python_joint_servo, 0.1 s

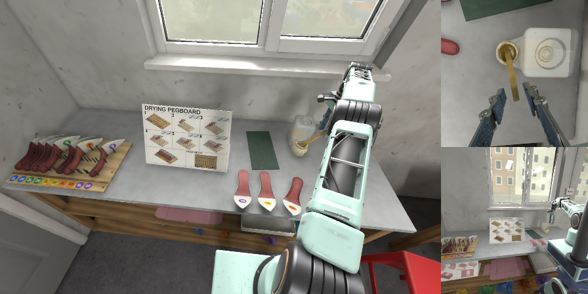R joints 22 73 -10 29 8 78 54, 676 -291 167, 1 -2 -100, 99 17 1, 40. Torso joints 408. Base. Head 6 49. Camera -2 143 762, 66 7 -75, 10 -99 0
arm.servo_j([0.376, 1.266, -0.166, 0.499, 0.146, 1.364, 0.944])
arm.gripper.move(0.040)
torso.move(0.408)
base.move(0.000, 0.000, 0.000)
head.move(0.101, 0.852)

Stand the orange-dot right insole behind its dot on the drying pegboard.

arm.servo_j([0.375, 1.247, -0.167, 0.492, 0.145, 1.389, 0.946])
arm.gripper.move(0.028)
head.move(0.098, 0.850)
